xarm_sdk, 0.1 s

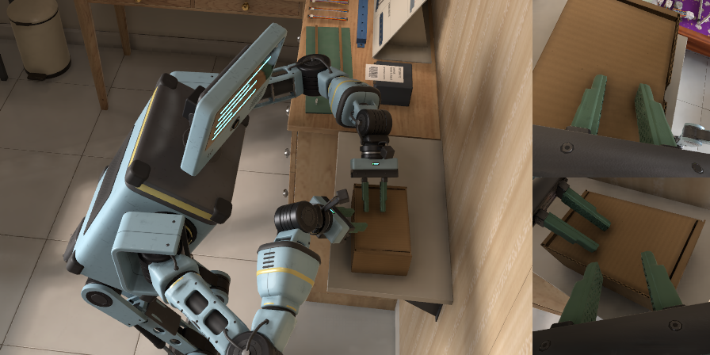R 493 -87 148, 65 52 -56, 63 -78 0, 40. L 543 1 99, 10 -74 -67, -99 -12 0, 30. Base. Camera 393 -1141 1417, -7 67 -74, 99 11 1
right.set_servo_cartesian([493.1, -86.7, 148.3, 179.7, -56.3, 39.2])
right.set_gripper_position(309)
left.set_servo_cartesian([543.4, 0.8, 98.6, -179.6, -47.9, -83.1])
left.set_gripper_position(232)
base.move(0.0, 0.0, 0.0)

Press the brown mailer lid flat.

right.set_servo_cartesian([512.4, -111.1, 162.8, 179.5, -53.1, 41.4])
left.set_servo_cartesian([541.5, 16.7, 112.4, -182.1, -49.4, -78.2])
base.move(0.0, -0.1, 0.0)
